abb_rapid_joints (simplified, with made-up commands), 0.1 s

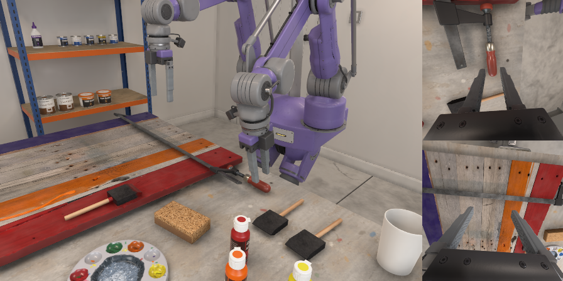R joints -11 17 95 -2 82 12, 488 -75 192, 0 0 -100, 0 100 0, 80. L joints 12 29 117 -1 96 78, 433 291 53, -26 0 -97, -97 0 26, 31. Torso joints 274. Camera 978 706 434, -61 -68 -40, -75 66 2
T_ROB_R: MoveAbsJ [-11.4,17.0,94.9,-1.7,81.7,11.5], v10, fine, tool0;
T_ROB_R: g_MoveTo 80.0;
T_ROB_L: MoveAbsJ [12.2,28.7,117.2,-1.2,96.5,77.9], v10, fine, tool0;
T_ROB_L: g_MoveTo 30.6;
Set_torso [274.4];

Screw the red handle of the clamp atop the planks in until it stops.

T_ROB_R: MoveAbsJ [-11.4,16.7,94.9,-1.7,81.7,11.5], v20, fine, tool0;
T_ROB_L: MoveAbsJ [11.5,37.0,117.3,-3.0,106.2,78.3], v400, fine, tool0;
